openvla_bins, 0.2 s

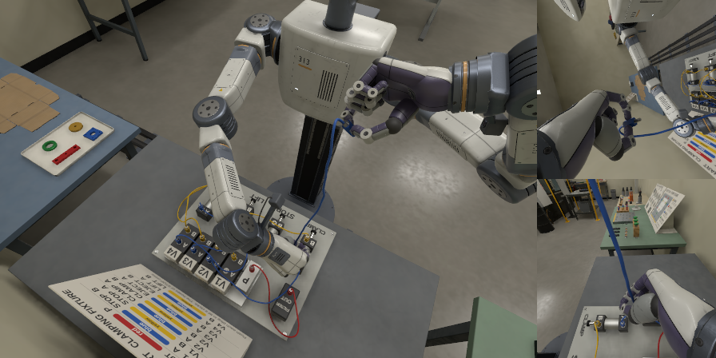R 85 176 712, 37 7 93, 69 65 -32, 0, tips 15 42 123, 17 51 124, 6 43 71, -9 40 62, -21 40 56. L 114 -78 417, -79 55 28, 36 77 -53, 2, tips 18 -33 107, 25 -55 109, 7 -45 62, -10 -43 56, -22 -42 51. Base. Camera 897, 3 -57 -82

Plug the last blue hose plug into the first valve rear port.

108 131 130 122 130 140 0 127 123 131 126 133 131 128 128 130 128 128 130 128 128 130 128 148 144 127 122 125 0 128 128 128 128 128 128 128 128 128 128 128 128 128 128 128 128 128 128
